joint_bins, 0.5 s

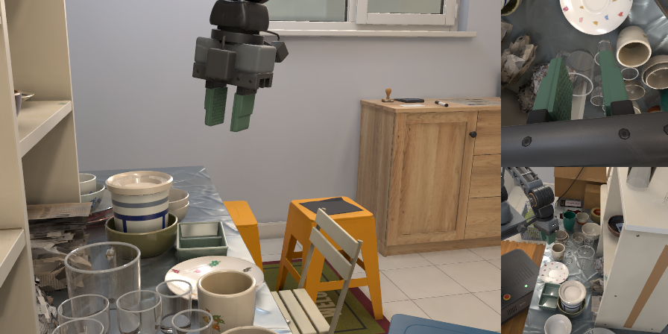R joints 90 21 85 2 67 -98, 64 -504 249, 3 -14 -99, -12 98 -14, 29. Torso joints 389. Camera 621 -107 347, -82 -53 -24, -54 84 0

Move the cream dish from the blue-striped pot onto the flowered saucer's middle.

142 195 57 141 111 90 75 128
